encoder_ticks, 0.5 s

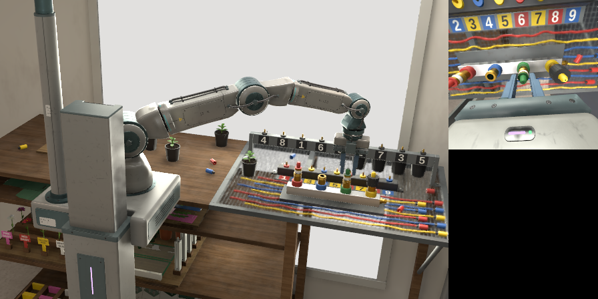R joints 62 69 1 35 -1 76 -62, 395 -633 124, -1 0 -100, 1 -100 0, 27. Torso joints 597. Base. Camera -1425 -669 962, 89 22 -40, 26 -97 3
2755,2834,2056,2450,2033,2911,1338,27,597,0,0,2048

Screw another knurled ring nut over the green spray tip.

2738,2721,2058,2592,2032,2880,1348,27,597,0,0,2048
